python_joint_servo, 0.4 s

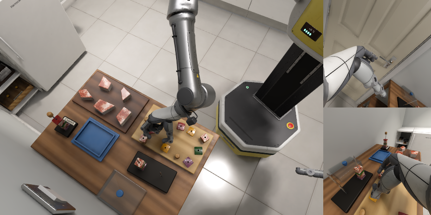R joints 96 40 -102 85 -131 64 -29, 775 -110 86, 49 33 -81, 57 -82 1, 23, tips 15 23 123, 17 78 124, 7 47 80, -11 43 71. L joints 18 17 -4 144 -3 -91 98, 582 282 241, 77 -52 -37, -55 -84 2, 104, tips 9 10 133, 25 -112 135, 7 -113 135, -11 -113 131. Torso joints 706. Camera 862 91 834, -22 -35 -91, -79 61 -5
right.servo_j([1.668, 0.698, -1.784, 1.481, -2.284, 1.122, -0.500])
right.gripper.move(0.023)
right.move_thumb(0.015, 0.023, 0.123)
right.move_index(0.017, 0.078, 0.124)
right.move_middle(0.007, 0.047, 0.080)
right.move_ring(-0.011, 0.043, 0.071)
left.servo_j([0.310, 0.304, -0.070, 2.521, -0.053, -1.582, 1.714])
left.gripper.move(0.104)
left.move_thumb(0.009, 0.010, 0.133)
left.move_index(0.025, -0.112, 0.135)
left.move_middle(0.007, -0.113, 0.135)
left.move_ring(-0.011, -0.113, 0.131)
torso.move(0.706)

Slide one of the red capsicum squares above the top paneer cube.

right.servo_j([1.675, 0.842, -1.824, 1.827, -2.381, 1.097, -0.500])
right.move_thumb(0.015, 0.024, 0.123)
left.servo_j([0.311, 0.304, -0.071, 2.520, -0.055, -1.584, 1.714])
